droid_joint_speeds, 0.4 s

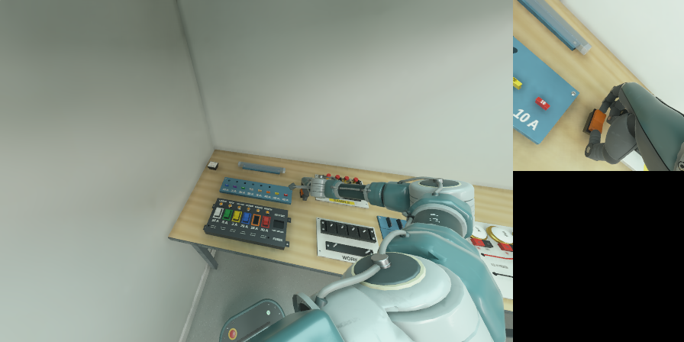R joints 30 70 -72 87 19 -36 87, 471 -453 19, 0 0 -100, 88 -48 1, 17, tips 17 23 106, 17 68 107, 7 43 71, -10 41 63, -21 39 57. Torso joints 833. Base. Camera 124 -38 751, 60 -27 -75, -41 -91 0

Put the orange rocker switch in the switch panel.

[0.06, 0.16, 0.04, 0.28, 0.13, -0.16, -0.07, 0.97, 0.000, 0.003, 0.000, 0.000, -0.004, 0.000, 0.000, 0.000, -0.010, 0.000, 0.000, -0.006, -0.001, 0.000, -0.007, 0.000, 0.000, 0.000, 0.000]
